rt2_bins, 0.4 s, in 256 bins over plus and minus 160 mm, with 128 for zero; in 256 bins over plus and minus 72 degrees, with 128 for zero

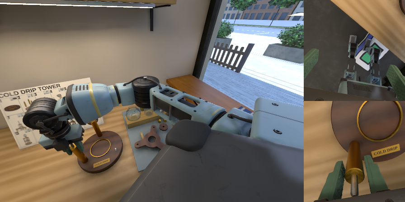R 536 -41 129, 0 0 -100, -52 -85 0, 32. L 328 159 404, 0 0 -100, 0 -100 0, 110. Base. Head -50 38. Camera 154 -66 557, 51 -60 -62, -77 -64 0

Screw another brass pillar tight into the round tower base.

0 128 128 128 128 128 213 181 128 128 128 128 128 128 0 128 128 128 128 128
